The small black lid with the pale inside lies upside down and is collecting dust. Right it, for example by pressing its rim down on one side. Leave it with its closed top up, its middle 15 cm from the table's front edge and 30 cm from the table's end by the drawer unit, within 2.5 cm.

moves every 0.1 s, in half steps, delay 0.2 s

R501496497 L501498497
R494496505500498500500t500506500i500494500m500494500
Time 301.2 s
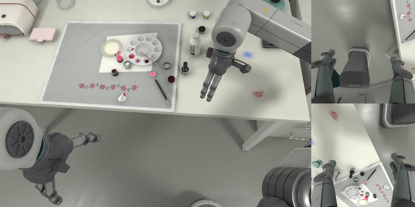C565 R531664343500600500448500415126t500425646i512574647m488574647e616632311 L441621267500600500553500585126t500575645i512426647m488426647e425578174

R483498515500492500500t500512500i500489500m500489500e478498523
R469500532500486500500i500489500m500489500e465496533 Le499508507
R456504545500482500500t500510499i500490499m500490499e455488539
R448506556503478501500t500507500i500489500m500489500e446478543 L501494497
R447514559503476501500t500506500i500489500m500489500e443474543
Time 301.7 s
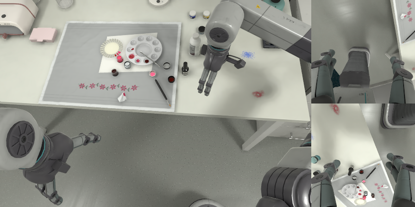C565 R525665349500600499455499411107t500437646i512561647m488561647e610631317 L440621267500600500552500585126t500575645i512426647m488426647e425579175

R445520560500474500500t500505500i500488500m500488500
R444524558500474500500t500506500i500489500m500489500
R444528558503474501500t500507500i500489500m500489500
R446532557503474501500t500508500i500488500m500488500
R449536553501474502500t500509500i500488500m500488500
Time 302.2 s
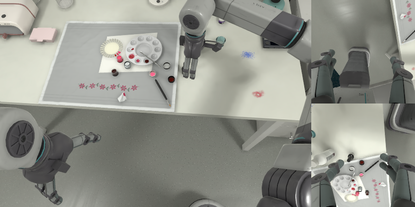C565 R510672365501600499477500403081t500447646i512545647m488545647e595624327 L441621267500600500552500585126t500575645i512426647m488426647e425578175

R450542552501474502500t500509500i500488500m500488500e434470529
R454544551501474502500t500509500i500495500m500495500e434468525
R454546551503470501500t500509500i500495500m500495500e428470521
R459552543503470501500t500511500e429482519
R463552537501470502500t500503499i500496499m500496499e429486516
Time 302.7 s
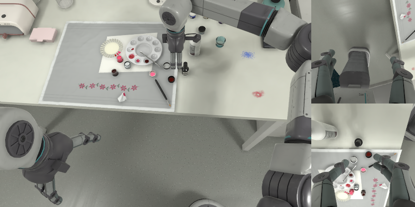C565 R497684379501600499502499400055t500460646i512532647m488532647e579617333 L441621267500600500552500585126t500575645i512426647m488426647e425578175

R469552532501472502500t500512498i500489498m500489498e432488512
R477548525501478502500t500504500i500499500m500499500e441492508
R484542517503486501500t500508499i500496499m500496499e451494505
R491536509t500499501i500505501m500505501e461494502
R495528503501498502500e471498501
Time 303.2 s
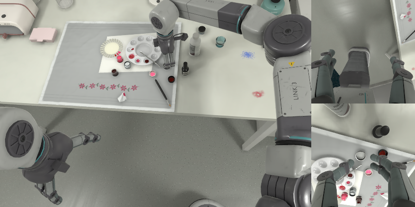C565 R489697388500600500523500403038t500470645i512526646m488526646e564614335 L441621267500600500552500585126t500575645i512426647m488426647e425578174

R498522501e479504502
R499512498t500499500e486510503
R501502497
hold
hold
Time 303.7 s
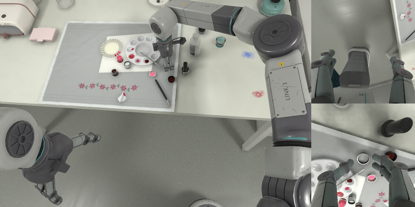C565 R488703389500600500524500403043t500469646i512529647m488529647e561614336 L441621267500600500552500585126t500575645i512426647m488426647e425578175

hold
hold
hold
R502494495
R504492494
hold
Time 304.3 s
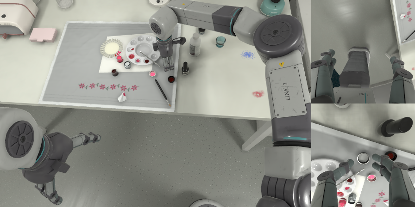C565 R488703389500600500524500403043t500469645i512529647m488529647e562614336 L441621267500600500552500585126t500575645i512426647m488426647e425578175

hold
hold
hold
R501498497
R501502497
R502506499501500497500e478496500
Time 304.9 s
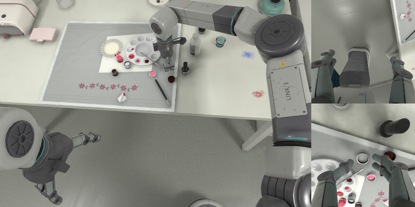C565 R489703388500600500524500403043t500469645i512529647m488529647e562614336 L441621267500600500552500585126t500575645i512426647m488426647e425578175

R500506500e475492499
R500504500
R501508497 L500498496
R501508497
R503508496
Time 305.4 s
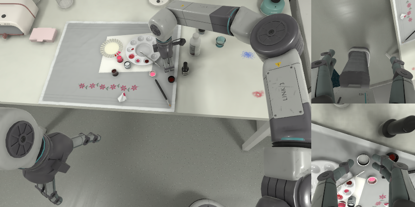C565 R488705389501600500524500403043t500469645i512529647m488529647e559613336 L441621267500600500552500585126t500575645i512426647m488426647e425578175

R503506496
R503506496
R501508497
R501508497
R501494497
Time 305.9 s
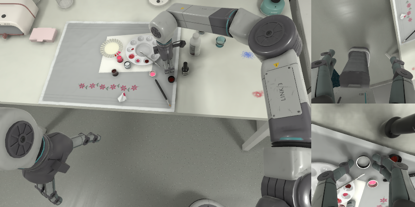C565 R488708389501600500524500403043t500469645i512529647m488529647e559614336 L441621267500600500552500585126t500575645i512426647m488426647e425578174

hold
hold
hold
hold
hold
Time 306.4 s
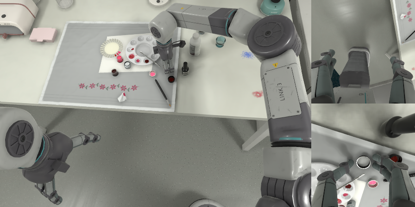C565 R488708389501600500524500403043t500469645i512529647m488529647e559614336 L441621267500600500552500585126t500575645i512426647m488426647e425578175

Rt500504500i500496500m500496500
Rt500509500i500490500m500491500
Rt500512500i500488500m500488500
Rt500502500i500498500m500498500
Rt500506498i500495498m500495498
Rt500511496i500492497m500491497
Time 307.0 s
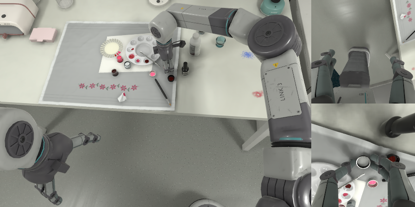C565 R488708389501600500524500403027t500477646i512521647m488522647e559614336 L441621267500600500552500585126t500575645i512426647m488426647e425578174

Ri500491498
hold
hold
R503480496 L509504504504506500500t500499500i500501500m500501500
R503460496501498502500 L519512515512512501500t500493500i500507500m500507500
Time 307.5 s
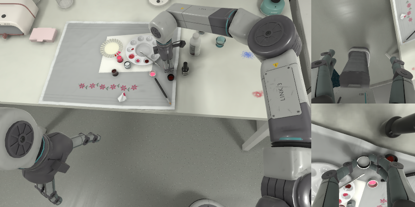C565 R488708389501600500524500403025t500479645i512520646m488521646e559614336 L441621267500600500552500585126t500575645i512426647m488426647e425578174

R503440492501484506500 L529520526519518502500t500488500i500512500m500512500
R504426487502466508500 L537526533523524502500t500489500i500511500m500511500
R507418478504452512500 L543532541527528500500t500490500i500511500m500511500
R509420473503444514500 L546536546531530500500t500493500i500511500m500511500
R511424465503438514500 L547538548532532501500t500495500i500511500m500511500
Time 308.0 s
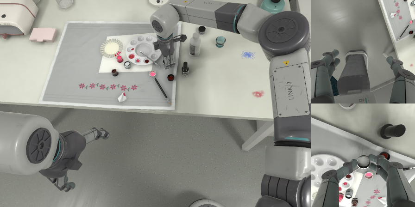C565 R489696387496600501539502408025t500479645i512520646m488521646e568610334 L447626274500599513564490576108t500563646i512438647m488438647e423582175

R511432461502440513500 L546536546532532501500t500495500i500511500m500511500
R510438454503438514500 L547538548532534501500t500494500i500511500m500511500
R512444449503438514500 L547538548531532500500t500493500i500511500m500511500e488540515
R513452446503440514500 L546536546531532500500t500492500i500511500m500511500e489540514
R514458444503440514500 L544536547531532500500t500491500i500512500m500512500
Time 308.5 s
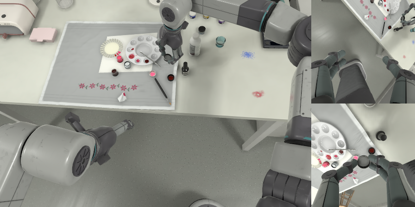C565 R491678378483599498580513442025t500479645i512520646m488521646e585615331 L459636288507592539583473548083t500554646i512454647m488454647e419591178

R511460438503438514500 L544534547534532501500t500491500i500512500m500512500
R513470437503440514500 L543536545532530501500t500491500i500505500m500505500
R512472435503438514500 L543536545532532501500t500491500i500505500m500505500
R510476436503440514500 L542534546531532500500t500489500
R508478433503438514500 L542534546531532500500t500498499i500504499m500504499
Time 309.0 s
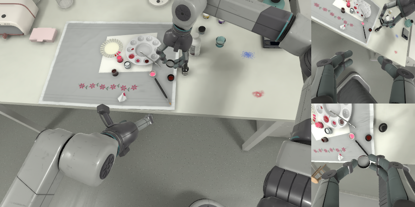C565 R494669363473596489596526492025t500479645i512520646m488521646e595624327 L471646301520578560593465514057t500542646i512468647m488468647e417604183

R508482433503438514500 L541534544532532501500t500489498i500510498m500510498
R508484433503438514500 L541532544534532501500t500496500i500501500m500501500
R507486438503440514500 L538530543531530500500t500492498i500504499m500504499
R505488444502444513500 L534528541530530501500t500500501i500495501m500495501
R502490447502448513500 L533526539528528502500
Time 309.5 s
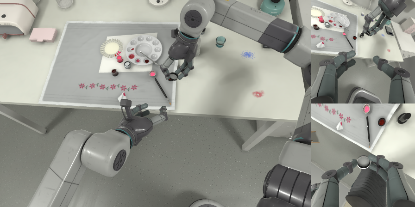C565 R496665346470593476582537544025t500479645i512520646m488521646e599631325 L482655315539559570592467477039t500530645i512474646m488474646e418626189

R501490457501460511500 L528522533525524501500t500502501i500496501m500496501
R501492466501474506500 L524516526521520501500
R500494473 L518510518516514501500
R498494479500496500500e499488503 L513506512512510501500
R500494487e499488503 L506502504507506501500
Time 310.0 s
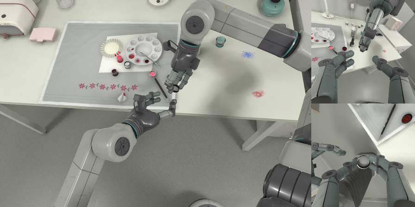C565 R497663335473591467557542570025t500479645i512520646m488521646e599633324 L489661324554545571584476451043t500531646i512471647m488471647e426646195

hold
hold
hold
L501496497
hold
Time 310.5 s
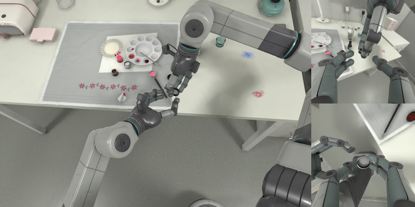C565 R497663333473591467557543571025t500479645i512520646m488521646e600632324 L490662326557542571582478447043t500531646i512471647m488471647e427649195

L506500504
L514504511
L522508516t500499500i500501500m500501500
L524508517
L519508515t500494500i500506500m500506500
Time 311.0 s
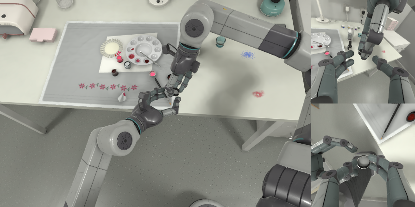C565 R497663333473591467557543571025t500479645i512520646m488521646e600632324 L493664328557542571582478447043t500531646i512471647m488471647e430649198

L512504510t500489500i500511500m500511500
L505502504t500497499i500503499m500503499
L504498500t500499500i500502500m500502500
Lt500500499i500501500m500504500
Lt500495499i500504499m500504499
